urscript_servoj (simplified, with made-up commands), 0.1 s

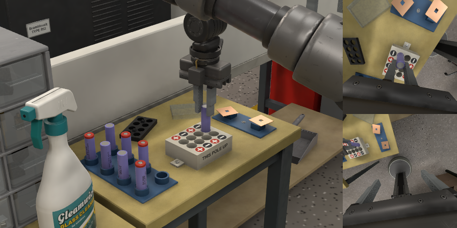R joints 156 9 -127 122 -34 44 -156, 376 -88 309, 0 0 -100, 0 -100 0, 110. L joints 111 17 -119 102 -65 16 94, 523 149 100, 0 0 -100, -98 -19 0, 21. Torso joints 850. Camera -281 972 681, 66 -59 -46, -67 -74 -2
right: servoj([2.7285, 0.1538, -2.2137, 2.1356, -0.5988, 0.7696, -2.7193])
right: rq_move(0)
left: servoj([1.9402, 0.3019, -2.0704, 1.7718, -1.1284, 0.2714, 1.6353])
left: rq_move(206)
set_torso([0.850])

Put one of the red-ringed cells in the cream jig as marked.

right: servoj([2.7287, 0.1546, -2.2139, 2.1366, -0.5988, 0.7691, -2.7194])
left: servoj([1.9101, 0.2989, -2.0778, 1.7664, -1.1175, 0.2420, 1.6335])
left: rq_move(218)
